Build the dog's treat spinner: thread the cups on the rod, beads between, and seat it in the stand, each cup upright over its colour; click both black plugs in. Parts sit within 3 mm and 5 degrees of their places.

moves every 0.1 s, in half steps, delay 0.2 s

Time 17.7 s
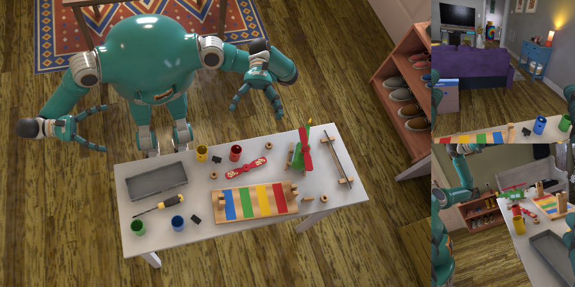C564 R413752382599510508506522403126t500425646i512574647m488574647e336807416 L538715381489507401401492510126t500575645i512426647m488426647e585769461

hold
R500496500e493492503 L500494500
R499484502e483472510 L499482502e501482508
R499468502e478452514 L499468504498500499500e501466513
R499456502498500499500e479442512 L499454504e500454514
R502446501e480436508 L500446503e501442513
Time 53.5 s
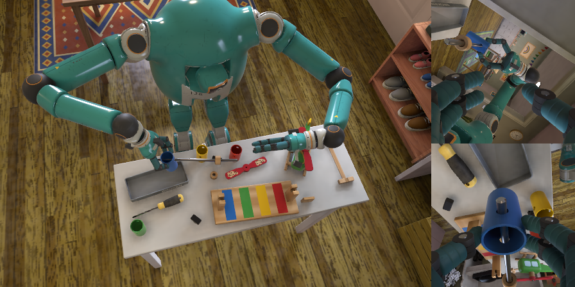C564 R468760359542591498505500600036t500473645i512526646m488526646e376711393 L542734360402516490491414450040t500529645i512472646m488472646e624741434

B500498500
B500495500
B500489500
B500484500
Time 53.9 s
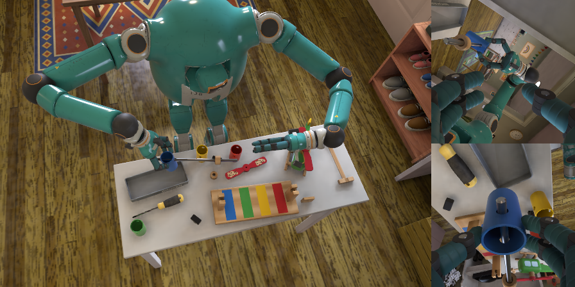C564 R468760359542591498505500600036t500473645i512526646m488526646e376711393 L542734360402516490491414451040t500529645i512472646m488472646e623741434

B500478500
B500474500
B500471499
B500468499
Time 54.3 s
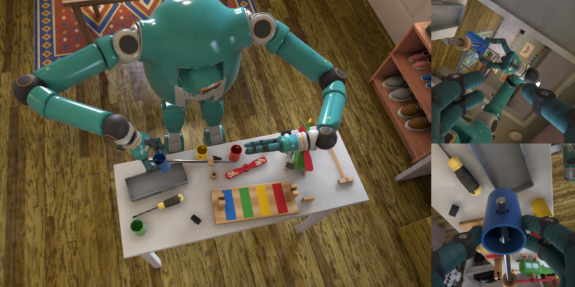C564 R460760357542591498505500600036t500473645i512526646m488526646e370711391 L534734358402516490491414451040t500529645i512472646m488472646e617741432

Ri500474491 B500465500
B500464500
B500465500
L500500500 B500466500
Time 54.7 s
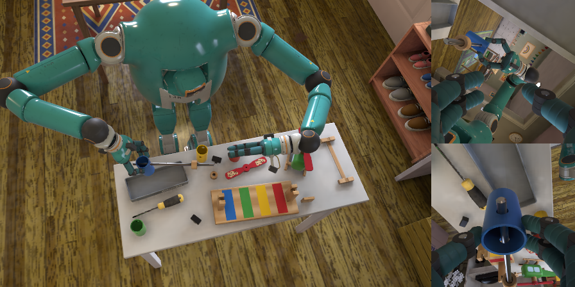C564 R446760354542591498505500600036t500473645i512526646m488526646e356711388 L520734354402516490491414451040t500529645i512472646m488472646e603741429

B500467500
B500469499
B500472499
B500476500
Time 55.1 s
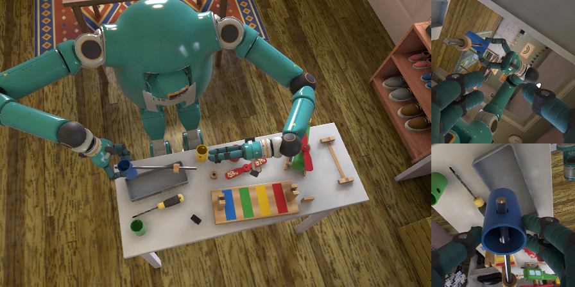C564 R431760351542591498505500600036t500473645i512526646m488526646e341711385 L505734351402516491491414451040t500529645i512472646m488472646e589741426

B500481500
B500486500
B500492500
hold
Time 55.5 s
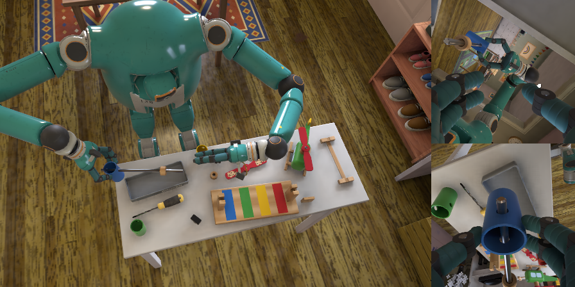C564 R421760349542591498505500600036t500473645i512526646m488526646e331711383 L495734349402516491490414451040t500529645i512472646m488472646e578741423

hold
hold
hold
hold
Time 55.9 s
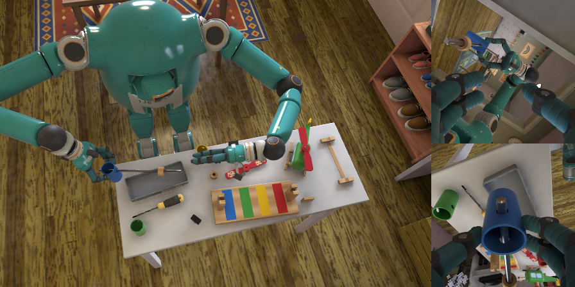C564 R421760348542591498505500600036t500473645i512526646m488526646e329711382 L494734349402516491491414451040t500529645i512472646m488472646e576741423

hold
hold
R492500497 L493508495496498495500t500506500i500494500m500495500
R480500493500498500500 L481516489490496486500t500511500i500489500m500489500
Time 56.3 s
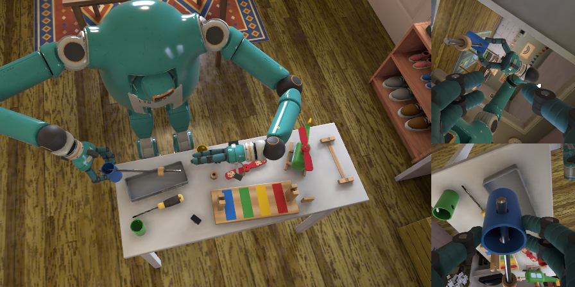C564 R420760348542591498505500600036t500473645i512526646m488526646e329711382 L494734349402516491491414451040t500529645i512472646m488472646e576741423

R463498486500496500500 L467526481486496475500
R451498480500496500500 L455538473480492466500
R441500475500494500500 L442552464474490454500
R435500473499494502500 L433562460470488446500
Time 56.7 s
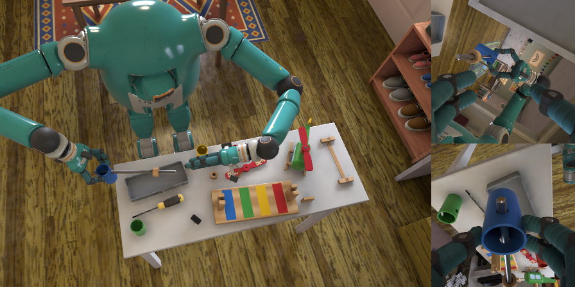C564 R415760346541591499503500600036t500473645i512526646m488526646e327710385 L489739345405528486480412457059t500538645i512463646m488463646e575739420

R432500471499494502500 L427564455467486442500
R431500473499492502500 L427566455467488442500
R431500473499492502500 L424566455470492439500
R432500471499494502500 L424566455474494437500
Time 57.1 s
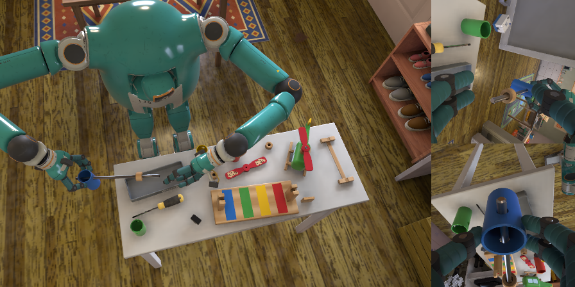C564 R401760341541591501498500600036t500473645i512526646m488526646e323706391 L474753336424557469449418474062t500540645i512461646m488461646e571730410

R432500471499494502500 L423566453478496435500
R433500474502492501500 L424566451482496436500
R431500473500492503500 L422566451486498434500
R432500471499494502500 L425566454488498435500
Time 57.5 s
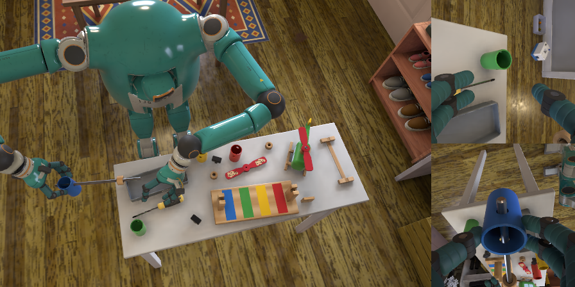C564 R386760335540592503493500600036t500473645i512526646m488526646e321704395 L458768326457578455417446486062t500540645i512461646m488461646e553722392

R432498471499494502500 L434558462487498442500
R433498474499494502500e501498496 L448548470490498451500
R433500474499492502500 L463534479494500464500
R437498472499492502500 L477522488496500478500
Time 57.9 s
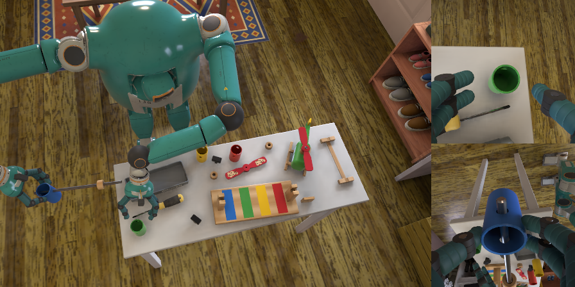C564 R371760329538592505487500599036t500473645i512526646m488526646e321704396 L443782317494584446402486490062t500540645i512461646m488461646e519719379

R451496475499494502500e503536485 L489508492
R465498480499494502500e504572481 L498504499500500497500
R469498485499496502500e509602477 L502502501
R475500487499496502500e526622464
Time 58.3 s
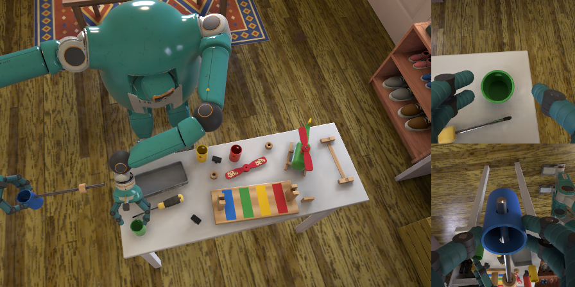C564 R358759324537593506482501598036t500473645i512526646m488526646e322708394 L439786314506583444401500490062t500540645i512461646m488461646e502720378

R477500491499500502500e540620462
R484502498502502501500e533576474
hold
hold
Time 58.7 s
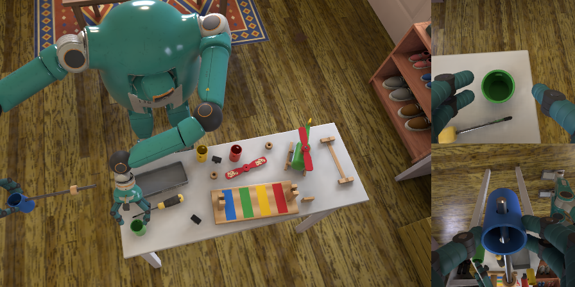C564 R353760322537593507481501598036t500473645i512526646m488526646e326732387 L439786314506583444400500490062t500540645i512461646m488461646e502720378

hold
hold
hold
R501498498
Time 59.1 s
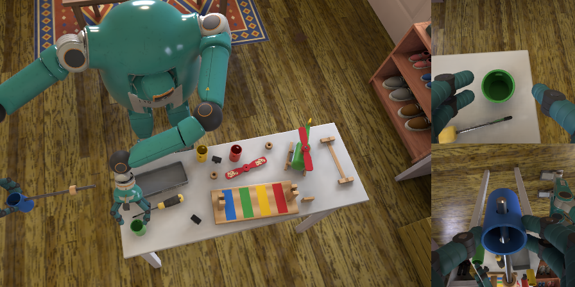C564 R352760322537593507481500598036t500473645i512526646m488526646e328735386 L439786314506583444401500490062t500540645i512461646m488461646e502720378

hold
hold
hold
hold
L500508500
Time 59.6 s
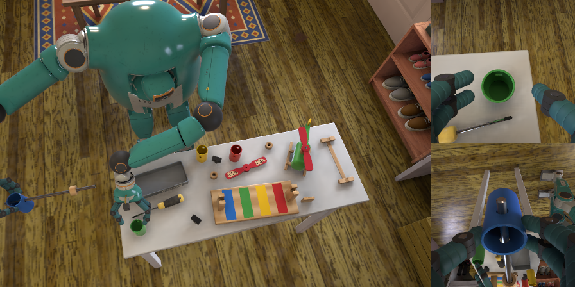C564 R352760322536593507481500598036t500473645i512526646m488526646e328735386 L439786314506583444401500490062t500540645i512461646m488461646e502720378

L503518500500498500500
L506530499
L505538496t500497500i500503500m500503500
L505540493t500494500i500504500m500504500
L503538492t500497500i500503500m500503500
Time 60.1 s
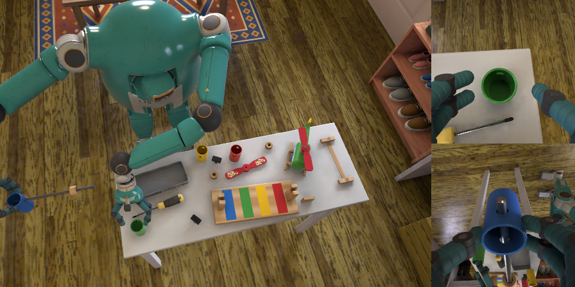C564 R352760322536593507481500598036t500473645i512526646m488526646e328735386 L440790314506583444401500489062t500540645i512461646m488461646e502722378

L502530494t500495500i500505500m500505500
L501518496t500495500i500505500m500505500
Li500505500
L500502500t500495500i500505500m500505500
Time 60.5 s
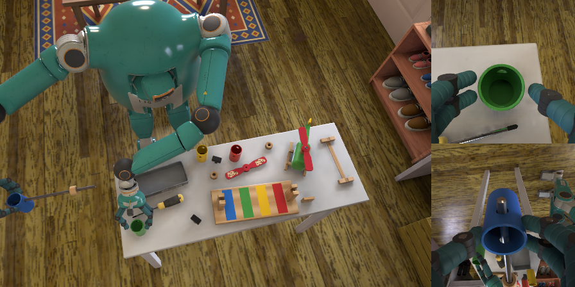C564 R352760322536593507481500598036t500473645i512526646m488526646e328735386 L441798313506583445401500489054t500535645i512465646m488465646e500727379

Lt500496500i500505500m500504500
Lt500495500i500505500m500504500
Lt500501500i500505500m500501500
Lt500493498i500505499m500505499
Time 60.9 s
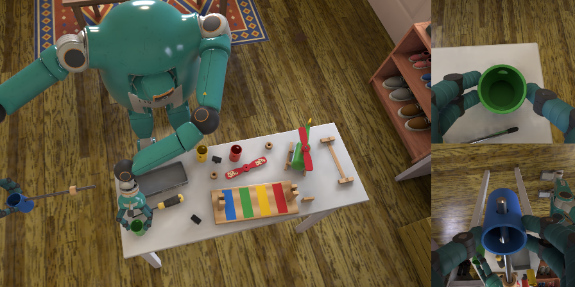C564 R352760322536593507481500598036t500473645i512526646m488526646e328735386 L441799312506583444401500489042t500530645i512471647m488470646e500728379

Lt500484495i500511497m500511497
Lt500477492i500515495m500516496
Lt500479493i500515495
L502490501t500479493i500517495m500517496
L505478503500504500500
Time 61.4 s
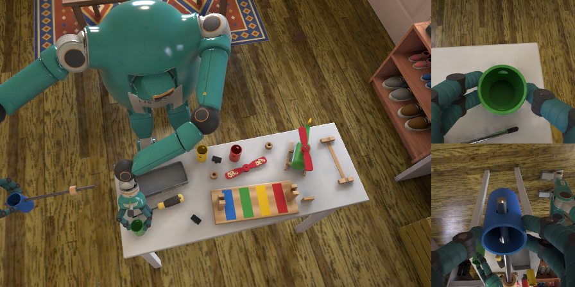C564 R352760322536593507481500598036t500473645i512526646m488526646e328735386 L441799313506583444401500489039t500527645i512473646m488472646e500728379

L520458507503514500500
L539442511504524498500
L559432517507538497500
L573430522511550495500
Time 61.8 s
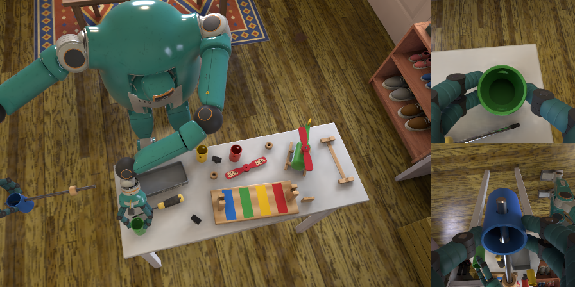C564 R352760322537593507481500598036t500473645i512526646m488526646e328735386 L442794313504583445400500494038t500527645i512473646m488472646e505724378

R507500500 L581426524512556497500
R516500502e496496502 L583426525512558497500
R530500507e493492507 L584426523510558497500
R543500511e490488510 L583428525508558499500
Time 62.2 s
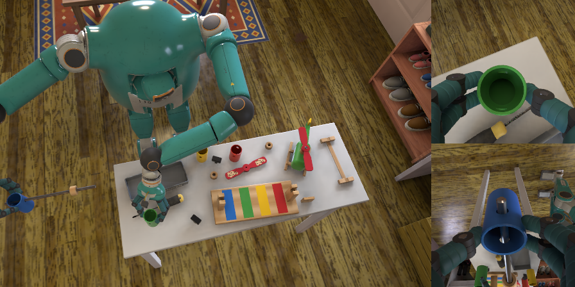C564 R353760322537593507481500598036t500473645i512526646m488526646e328735386 L457779318488586451404502528038t500527645i512473646m488472646e529712381

R556498515500500497500e489482509 L576432532507558500500
R562502517e489478509 L563446543503558502500
R564502517501500498500e491474506 L537464561499558504500
R567498516t500535484e497482500 L510480579495556507500
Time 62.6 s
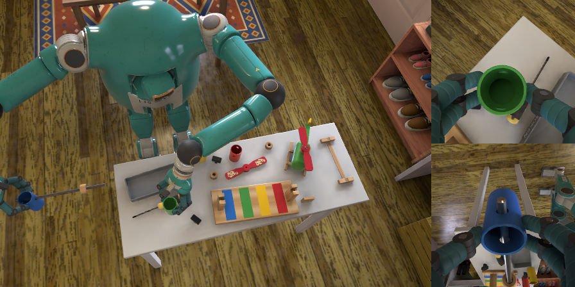C564 R362760324537593507481500598036t500473645i512526646m488526646e326732388 L474763324470589465424500566038t500527645i512473646m488472646e550704391

R567500516e506498492 L488498590494554508500
R567498516 L477502587494550508500
R566500515 L478504568497538508500
R564500517 L486504544499526504500
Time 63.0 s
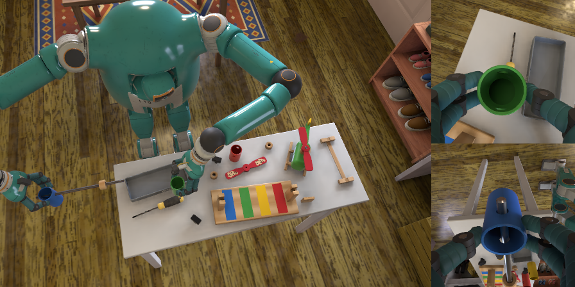C564 R376760327536593507481500598036t500473645i512526646m488526646e326729387 L478758340454586478458500591038t500527645i512473646m488472646e563706400

R566498515 L493502520
R566500515 L498502506500504500500
R558500515
R548500512501500498500
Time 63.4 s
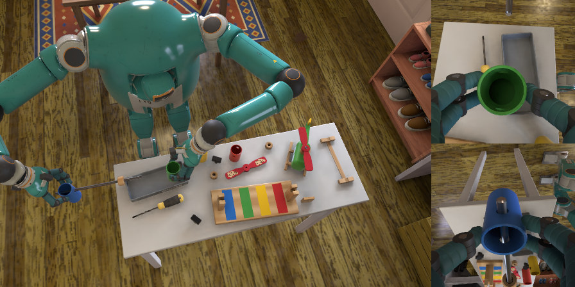C564 R391760330536593507481500598036t500473645i512526646m488526646e329732384 L474758351447584487477501597038t500527645i512473646m488472646e566708403

R534498507
R521500505
R509500504
hold
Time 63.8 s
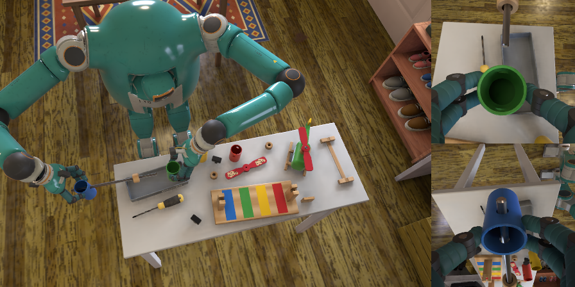C564 R402760333537593507481500598036t500473645i512526646m488526646e333734379 L474758351447584487478501598038t500527645i512473646m488472646e566708403

R500498500
hold
hold
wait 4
L494504498500500497500
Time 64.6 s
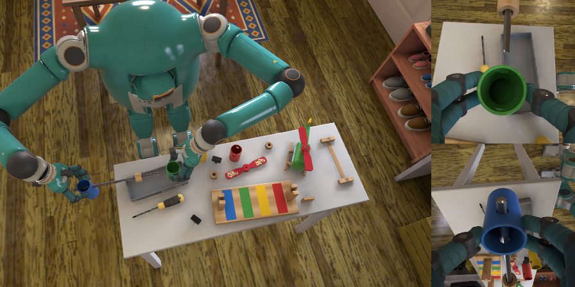C564 R403760333537593507481500598036t500473645i512526646m488526646e334734379 L474758351447584487478501597038t500527645i512473646m488472646e566708403

L485508497
L475510497501500496500
L466510496501502496500
L463506493
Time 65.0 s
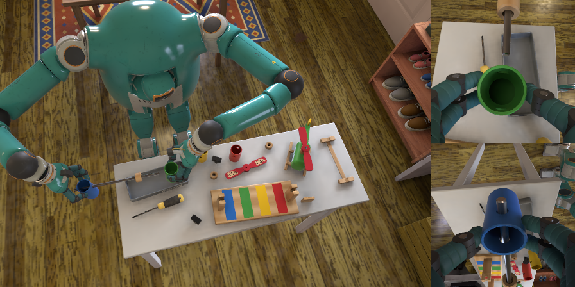C564 R403760333537593507481500598036t500473645i512526646m488526646e334734379 L472760351448584487478501597038t500527645i512473646m488472646e565708402

L464502492500500497500
L464500492
L464500492
L460500491
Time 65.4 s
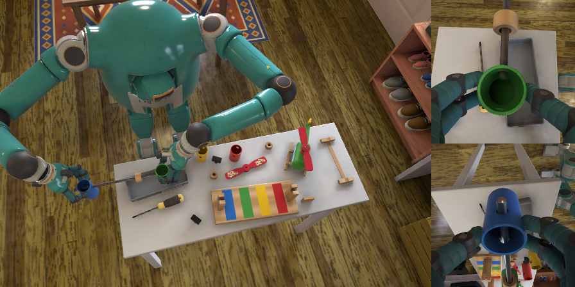C564 R403760333537593507481500598036t500473645i512526646m488526646e334734379 L464761349450586488479502598038t500527645i512473646m488472646e559709396

L452500488
L442500485
L432500486
L426500484
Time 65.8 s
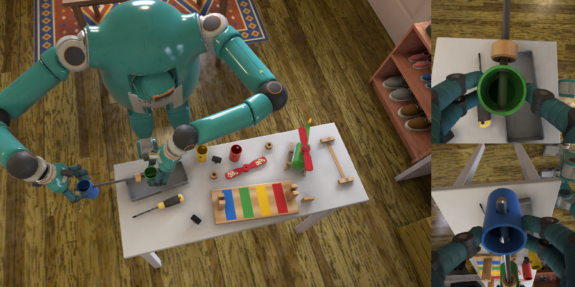C564 R403760333537593507481500598036t500473645i512526646m488526646e334734379 L455761347450586488479502598038t500527645i512473646m488472646e551709391

L426502484e433494470
L424502483
L424500483
L428500483
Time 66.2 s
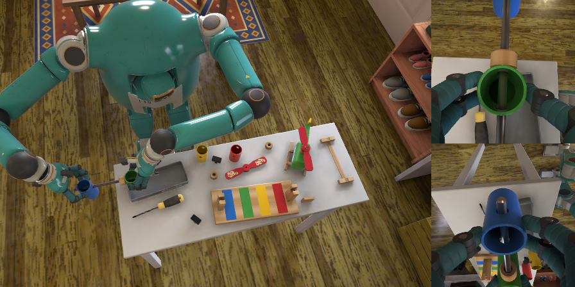C564 R403760333537593507481500598036t500473645i512526646m488526646e334734379 L439761344450586488479502598038t500527645i512473646m488472646e537709384

L433500484
L448500487
L466500493
L485500497
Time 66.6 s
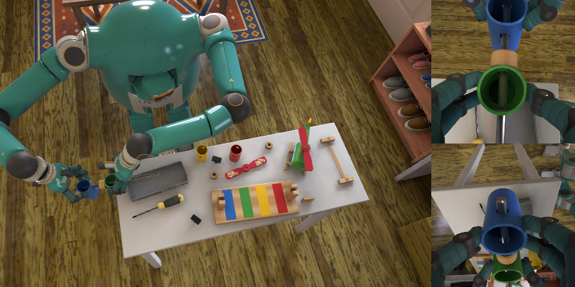C564 R403760333537593507481500598036t500473645i512526646m488526646e334734379 L423761340450586488479501598038t500527645i512473646m488472646e522709379

L496500499499500502500
hold
hold
hold
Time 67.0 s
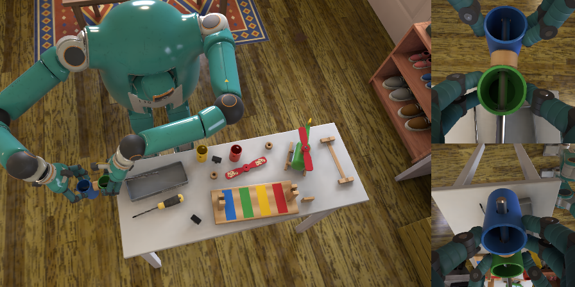C564 R403760333537593507481500598036t500473645i512526646m488526646e334734379 L420762340450586487479502598038t500527645i512473646m488472646e517709378

Lt500484496i500513497m500513497
Lt500495499i500504499m500504499
Lt500501500i500499500m500499500
Lt500502500i500498500m500498500
Lt500503500i500497500m500497500
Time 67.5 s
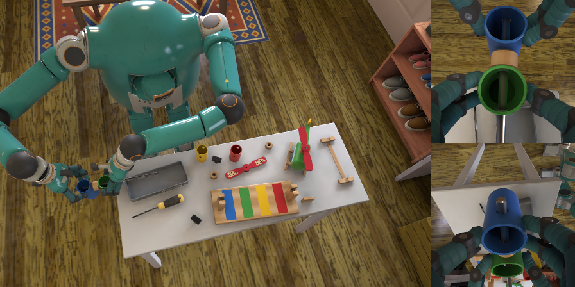C564 R403760333537593507481500598036t500473645i512526646m488526646e334734379 L420762340450586487479502598040t500528645i512472646m488472646e517709378

Lt500503500i500496500m500496500
Lt500507500i500493500m500493500
Lm500495500
hold
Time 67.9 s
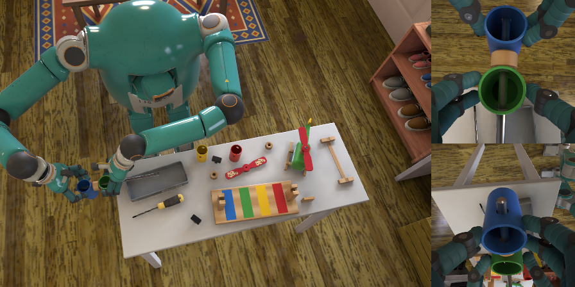C564 R403760333537593507481500598036t500473645i512526646m488526646e334734379 L420762340450586487479502598047t500532645i512469646m488468646e518709378

hold
hold
hold
hold
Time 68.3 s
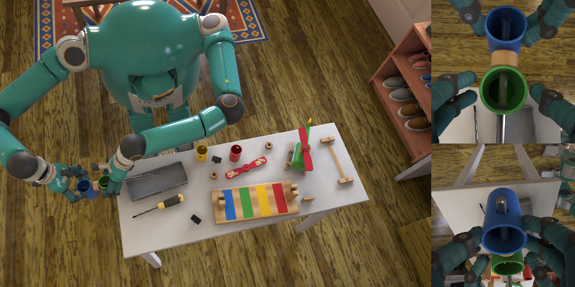C564 R403760333537593507481500598036t500473645i512526646m488526646e334734379 L420762340450586487479502598056t500537645i512464646m488464646e518709378

L504490501
L512478504
L529466508
L547458514501498498500t500496500i500504500m500504500
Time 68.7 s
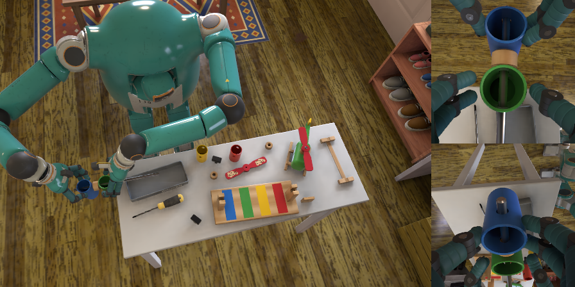C564 R403760333537593507481500598036t500473645i512526646m488526646e334734379 L421760340450586487479502598056t500537645i512464646m488464646e518709379

L570460518503496495500t500495500i500505500m500505500
L587464523505494493500
L599468527503494492500t500495500i500504500m500504500
Ri500475492m500473490 L602472529503494492500t500499500i500501500m500501500
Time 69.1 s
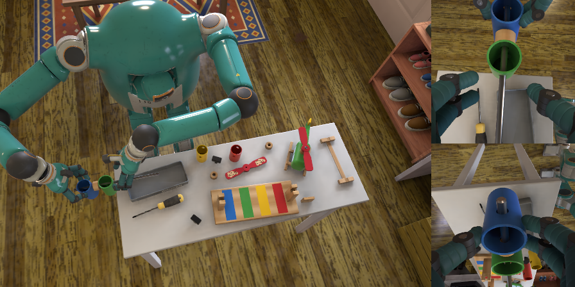C564 R403760333537593507481500598036t500473645i512526646m488526646e334734379 L433752343452587487477501597050t500534645i512467646m488467646e527704381

L604474530506494492500t500493499i500506499m500505499e579472541
L603474527506494492500t500501500i500500501m500500501
L603476527506494492500i500499500m500499500
L599484527506494492500
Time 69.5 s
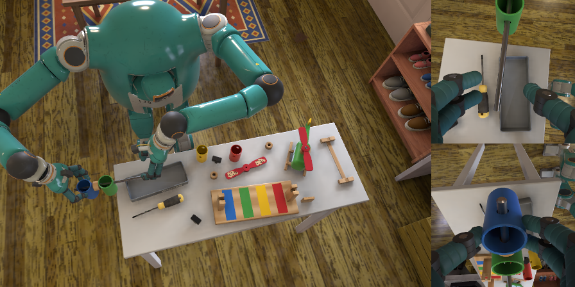C564 R403760333537593507481500598036t500473645i512526646m488526646e334734379 L456746349458590487472500596041t500529645i512471646m488471646e545698389

L590506525504492491500i500499500m500499500
L580532525504492491500
L568560522504494491500e542514537
L560582519504494491500
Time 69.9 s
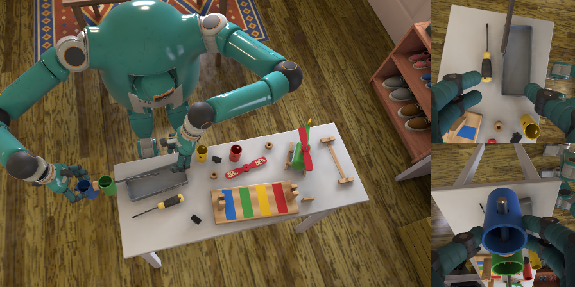C564 R403760333537593507481500598036t500473645i512526646m488526646e334734379 L477745354464593487466500594046t500532645i512469646m488469646e560696400

L555592520503492492500
L553598518503492492500
L553596518503494492500
L553596518503494492500
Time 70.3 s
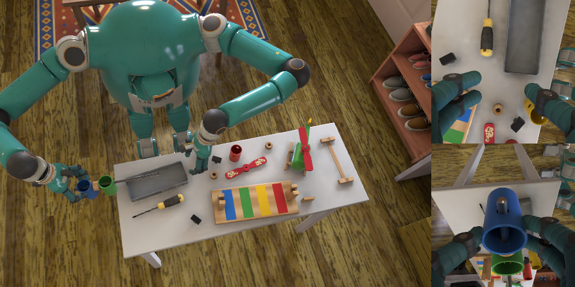C564 R403760333537593507481500598036t500473645i512526646m488526646e334734379 L490763359470595488461499592046t500532645i512469647m488469647e569701407

L552596520504492491500e519530521
L553594518503492490500e516528519
L549588518501494491500e514530518
L544580517502494494500
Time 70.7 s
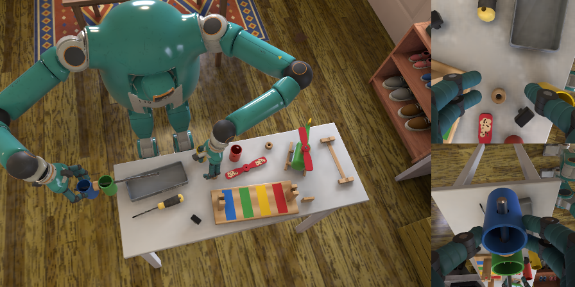C564 R403760333537593507481500598036t500473645i512526646m488526646e334734379 L502784363477597489456499590046t500532645i512469647m488469647e574710412

L535558513502496494500
L521538508501496496500
L510518503
L503504500500500500500
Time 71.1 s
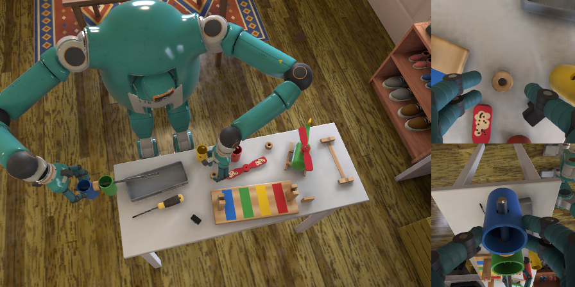C564 R403760333537593507481500598036t500473645i512526646m488526646e334734379 L510799366482598490453500588046t500532645i512469647m488469647e576716415

L500500500
hold
hold
L497508500
L497518500t500497500i500503500m500503500
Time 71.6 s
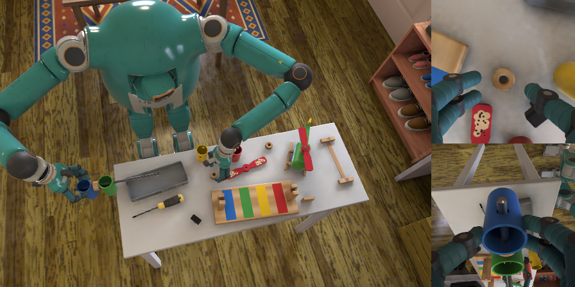C564 R403760333537593507481500598036t500473645i512526646m488526646e334734379 L511800366482598490453500588046t500532645i512469647m488469647e577717416

L497530500
L496538502i500503500m500503500
L497534500t500496500i500505500m500505500
L498522499t500496500i500505500m500505500
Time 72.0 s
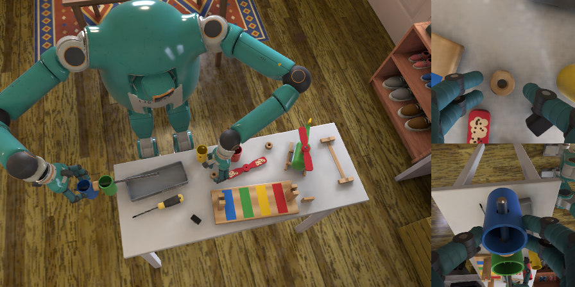C564 R403760333537593507481500598036t500473645i512526646m488526646e334734379 L510805366482598490453500588042t500530645i512471647m488471646e576719415

L498508499t500496500i500505500m500505500
Lt500496500i500505500m500505500
Lt500496500i500505500m500505500
Lt500496500i500505500m500505500
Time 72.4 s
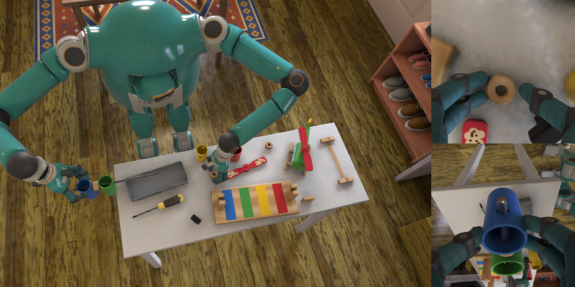C564 R403760333537593507481500598036t500473645i512526646m488526646e334734379 L510809366482598490453500588032t500525645i512476647m488476646e575722414

Lt500496500i500505500m500505500
Lt500501500i500505500m500505500
Lt500498499i500502499m500502499
Lt500492497i500505498m500505498
Lt500485495i500508497m500508497
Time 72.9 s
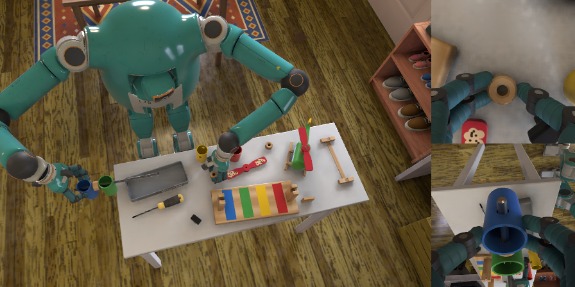C564 R403760333537593507481500598036t500473645i512526646m488526646e334734379 L510809366482598490453500588025t500523645i512481647m488481647e575722414

L500490500t500485495i500509497m500509497
L498478499500496503500i500510497m500510497
L491462496500486514500
L481452492500476527500
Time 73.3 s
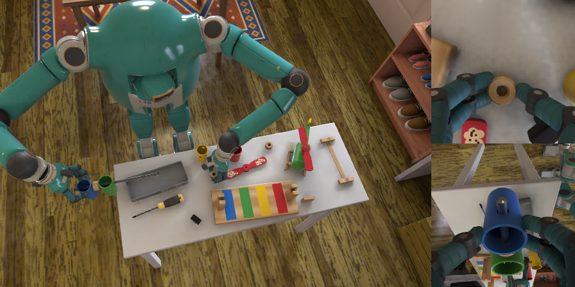C564 R403760333537593507481500598036t500473645i512526646m488526646e334734379 L510809366482598490453500588022t500521645i512482646m488482646e575722414

L472448487501464540500
L463448486501454550500
L459446485504452557500e521500542
L456446483507452562500e518504537
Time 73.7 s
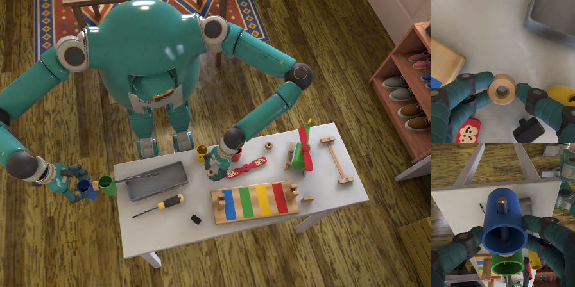C564 R403760333537593507481500598036t500473645i512526646m488526646e334734379 L505799364466593486439490578022t500521645i512482646m488482646e579719419

L457448481512456563500
L456450483515460565500
L456448483518464567500
L456450483521468567500
